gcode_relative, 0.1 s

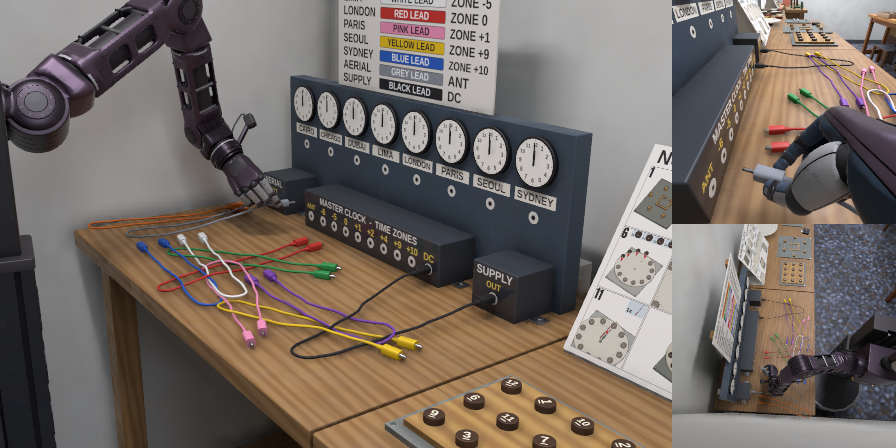R 176 -579 64, -8 -63 -77, -99 13 0, 2, tips 13 28 104, 13 49 105, 6 37 58, -8 34 52, -17 33 47. Base. Camera -1225 -128 492, 88 -36 -31, -38 -93 0

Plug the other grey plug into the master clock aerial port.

G91 G1 X-4.8 Y8.7 Z-6.0 A0.1 B-0.1 C4.2 S0.0
M100 (thumb) 0.7 1.6 0.0
